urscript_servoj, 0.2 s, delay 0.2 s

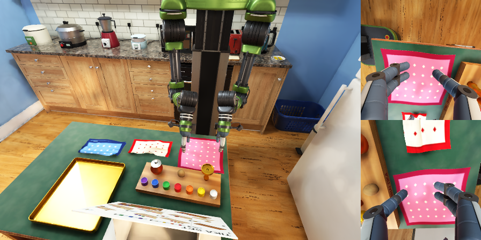R joints -19 9 116 -14 -84 -163, 539 -91 880, 5 0 -100, -100 2 -5, 54, tips 0 -36 146, 12 35 147, -12 35 147. L joints -21 7 119 -14 -86 -163, 517 84 883, 3 0 -100, 100 0 3, 46, tips 0 32 145, 12 -31 147, -12 -31 147. Torso joints 561. Base. Camera 1145 -21 1534, -77 -12 -63, -15 99 0
servoj([-0.3382, 0.1520, 2.0181, -0.2425, -1.4579, -2.8459]) # right
rq_move(147) # right
set_thumb([0.000, -0.036, 0.146]) # right
set_index([0.012, 0.035, 0.147]) # right
set_middle([-0.012, 0.035, 0.147]) # right
servoj([-0.3626, 0.1234, 2.0717, -0.2366, -1.5044, -2.8484]) # left
rq_move(163) # left
set_thumb([0.000, 0.032, 0.145]) # left
set_index([0.012, -0.031, 0.147]) # left
set_middle([-0.012, -0.031, 0.147]) # left
set_torso([0.561])
set_base([0.000, 0.000, 0.0000])

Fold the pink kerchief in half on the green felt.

servoj([-0.3319, 0.1199, 2.0078, -0.2295, -1.4440, -2.8441]) # right
rq_move(118) # right
set_thumb([0.000, -0.044, 0.146]) # right
set_index([0.012, 0.043, 0.147]) # right
set_middle([-0.012, 0.043, 0.147]) # right
servoj([-0.3679, 0.1165, 2.0126, -0.2423, -1.4595, -2.8224]) # left
rq_move(127) # left
set_thumb([0.000, 0.042, 0.145]) # left
set_index([0.012, -0.042, 0.147]) # left
set_middle([-0.012, -0.042, 0.147]) # left
set_base([0.000, 0.000, 0.0001])
